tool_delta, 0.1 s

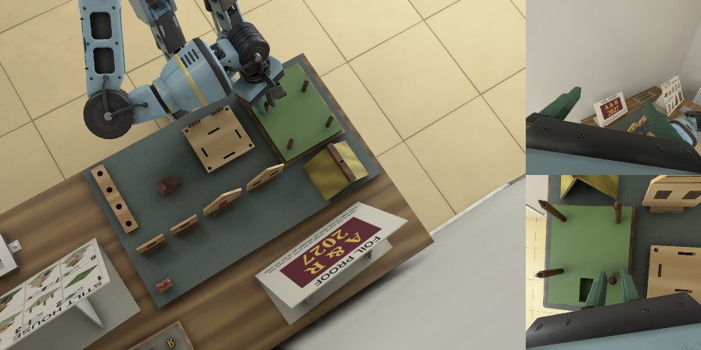R 105 1244 539, 26 94 -24, -67 0 -74, 24. L 277 788 645, -8 15 -99, -98 19 11, 110. Base. Camera 1310, 7 96 29, 100 -8 0

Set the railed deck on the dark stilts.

R508500479 L500500500 B500500500
